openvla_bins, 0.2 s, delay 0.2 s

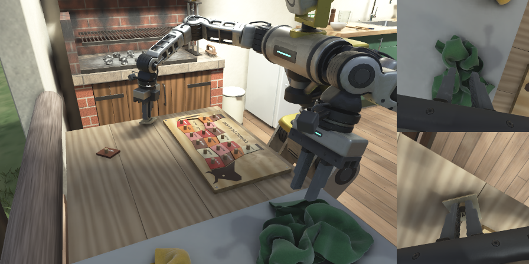R -202 -65 1117, -10 85 51, 42 -43 80, 11. L 188 100 505, -22 91 35, -44 -42 80, 25. Base. Camera 498, 0 -88 -47

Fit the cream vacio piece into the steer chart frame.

155 123 115 127 108 114 18 128 128 128 128 128 128 57 128 128 128
